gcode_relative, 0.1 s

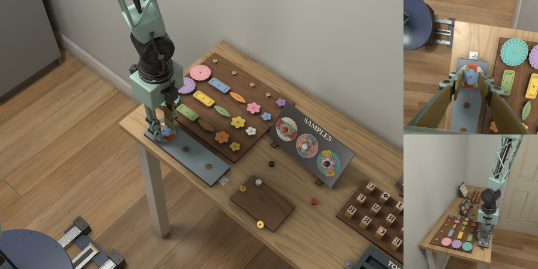R 621 -243 42, 0 0 -100, 100 -1 0, 39. Base. Camera 75 -903 1185, 43 40 -81, 67 -74 -1

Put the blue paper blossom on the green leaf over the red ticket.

G91 G1 X0.0 Y0.0 Z0.0 A0.0 B0.0 C0.0 S54.4
